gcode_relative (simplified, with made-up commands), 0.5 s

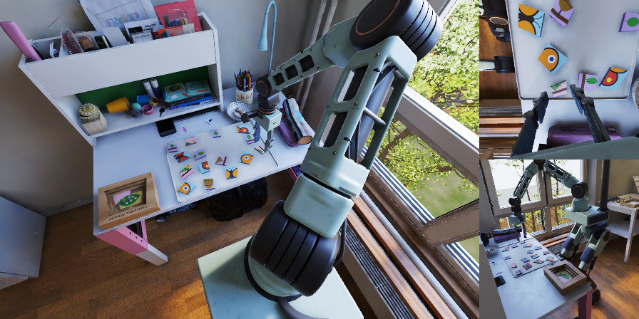R 467 -186 57, 0 0 -100, 97 25 0, 54. Base. Head -22 55. Camera -13 108 729, 53 -21 -82, -37 -93 0

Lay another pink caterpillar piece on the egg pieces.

G91 G1 X-0.2 Y-0.1 Z-19.1 A0.0 B0.0 C-0.2 S54.2
